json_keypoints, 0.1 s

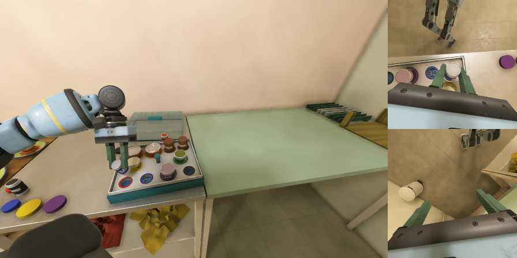R 340 -369 337, 0 0 -100, 0 100 0, 110. L 363 404 121, -40 -30 -86, -41 90 -12, 31. Base. Head 30 32. Camera 212 44 450, 74 42 -53, 49 -87 0
{"right": {"points": [339.6, -368.8, 456.8, 339.7, -433.7, 336.8, 339.6, -303.7, 336.9]}, "left": {"points": [411.5, 440.4, 224.4, 352.6, 427.2, 117.6, 373.5, 381.2, 123.9]}, "base": [0.0, 0.0, 0.000], "head": [0.516, 0.562]}

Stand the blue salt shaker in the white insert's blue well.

{"left": {"points": [438.4, 428.9, 216.5, 366.3, 408.0, 119.9, 389.3, 366.1, 123.7]}, "base": [0.0, 0.1, 0.000]}
